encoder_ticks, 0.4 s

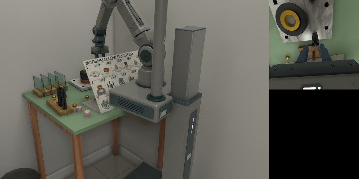R joints -3 34 -17 106 14 42 -8, 545 -92 161, -1 0 -100, -24 -97 0, 33. Torso joints 593. Base. Camera -640 1029 617, 58 -73 -37, -78 -62 2
2018,2431,1853,3259,2206,2528,1952,33,593,0,0,2048

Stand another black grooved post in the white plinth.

1896,2353,1857,3327,2177,2531,2058,33,593,0,0,2048
